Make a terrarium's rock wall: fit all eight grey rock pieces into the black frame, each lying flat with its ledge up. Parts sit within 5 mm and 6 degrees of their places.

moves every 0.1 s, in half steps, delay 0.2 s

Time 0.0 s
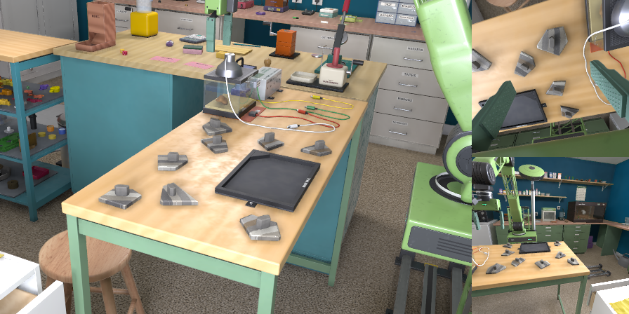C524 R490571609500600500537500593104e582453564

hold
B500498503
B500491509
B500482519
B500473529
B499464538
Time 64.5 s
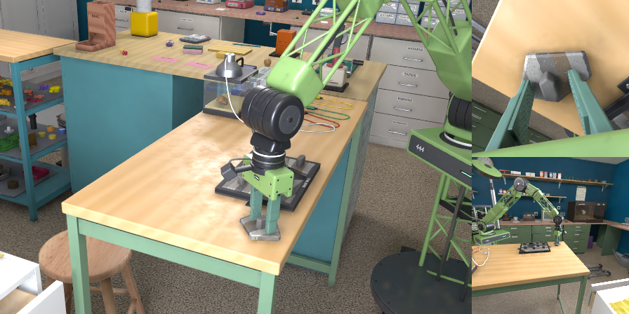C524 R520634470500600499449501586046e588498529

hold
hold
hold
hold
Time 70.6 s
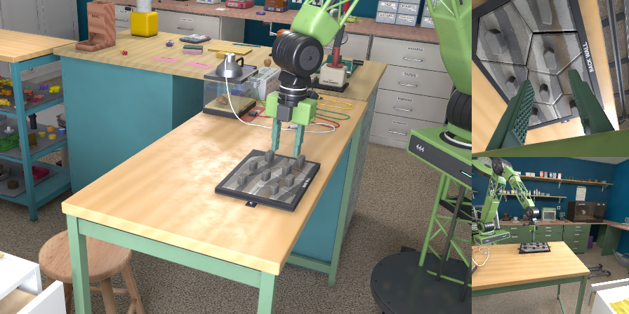C524 R534616529499600500587501450046e602467567

R442414434
R447426440
R458446455
R470466468
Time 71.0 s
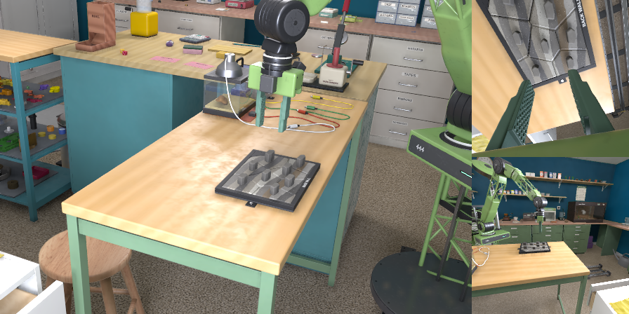C524 R522596516499600501587501450046e604467565

R484484484
hold
hold
hold
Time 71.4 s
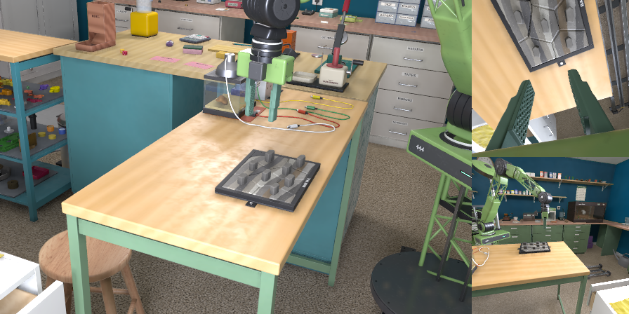C524 R517589510499600501587501450046e603468562

hold
hold
hold
hold
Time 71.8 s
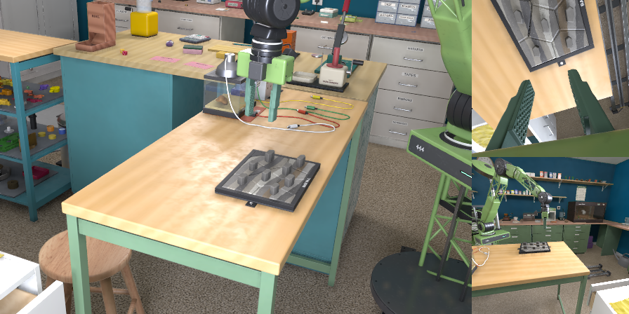C524 R517590510499600500587501450046e603468562

hold
hold
hold
hold
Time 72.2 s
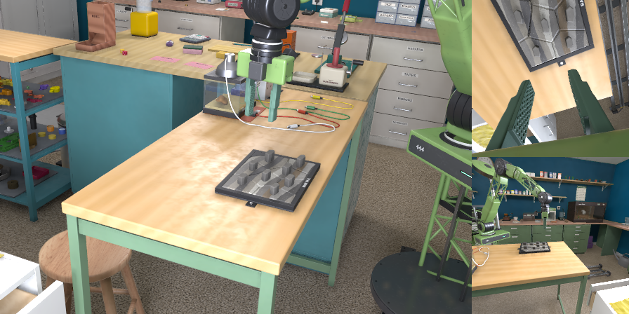C524 R517590510499600500587501450046e603468562

done
